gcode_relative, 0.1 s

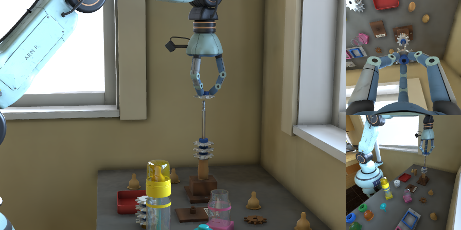R 534 165 1077, 0 0 -100, 72 69 0, 23, tips 0 -18 147, 17 10 147, -18 10 147. Camera 77 -1182 1261, 26 95 -18, 96 -27 0

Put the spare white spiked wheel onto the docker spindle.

G91 G1 X-0.6 Y-0.1 Z-3.4 A0.2 B-0.1 C0.0 S8.3
